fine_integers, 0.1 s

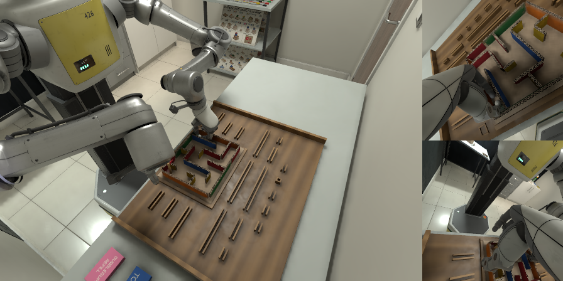R 520 -219 166, 0 0 -100, -87 49 0, 42, tips 12 10 134, 16 91 136, 7 47 80, -11 44 71. L 514 56 50, -38 8 -92, -92 -4 38, 10, tips 16 -32 134, 16 -69 135, 7 -48 70, -11 -46 62. Base. Camera 865 -427 698, -35 55 -76, 86 50 -3
51952,-21931,16569,15841,-27092,-9,4242,1201,1021,13350,1614,9103,13559,665,4662,8045,-1083,4354,7088,51396,5618,5023,20641,-20171,-4929,1004,1550,-3201,13415,1640,-6901,13456,719,-4750,7021,-1089,-4590,6212,0,0,0

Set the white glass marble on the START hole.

51996,-21951,16546,15839,-27093,-23,4177,1254,1024,13357,1626,9077,13524,661,4655,7968,-1083,4340,7031,51474,5376,5214,19986,-19460,-5850,1361,1579,-3178,13421,1556,-7618,13643,714,-4746,7027,-1088,-4579,6182,-7,15,2
